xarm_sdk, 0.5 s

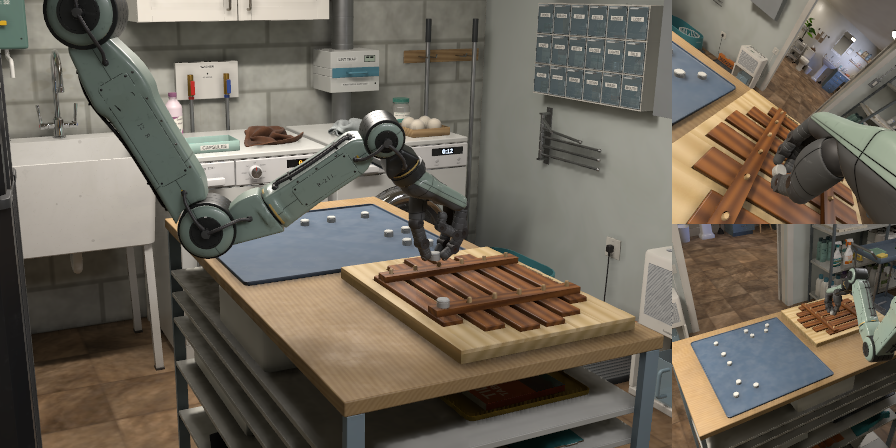R 671 -96 96, 0 1 -100, 100 8 0, 13, tips 20 39 149, 31 71 150, 8 71 150, -13 52 67. Base. Camera 27 -1492 568, 30 92 -27, 95 -31 0
arm.set_servo_cartesian([671.5, -96.2, 96.2, 179.8, -0.4, 94.7])
arm.set_gripper_position(96)
arm.move_thumb(19.6, 38.9, 148.8)
arm.move_index(31.1, 71.2, 150.0)
arm.move_middle(8.0, 71.0, 149.8)
arm.move_ring(-13.4, 51.5, 67.3)
base.move(0.0, 0.0, 0.0)

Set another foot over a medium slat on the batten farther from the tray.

arm.set_servo_cartesian([669.7, -216.6, 94.6, 180.0, 0.0, 94.2])
arm.set_gripper_position(0)
arm.move_thumb(20.6, 49.8, 145.9)
arm.move_index(29.9, 66.0, 148.3)
arm.move_middle(7.9, 67.0, 148.3)
arm.move_ring(-13.4, 50.7, 67.8)
